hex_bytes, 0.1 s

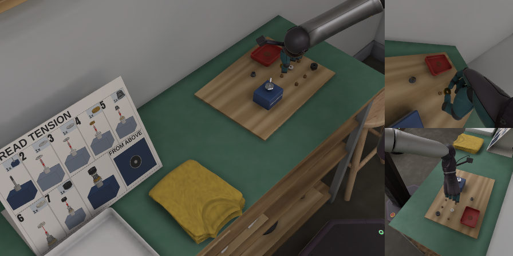R 298 1125 1221, 0 100 0, 16 0 99, 6, tips 18 31 107, 18 61 108, 6 44 66, -10 40 59, -21 40 53. Base. Camera 1186, 0 76 65, 100 0 0

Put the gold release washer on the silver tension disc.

856714768800800800FFF8008008008008008008008007ED80A80D7F97FD80A7F3800800800
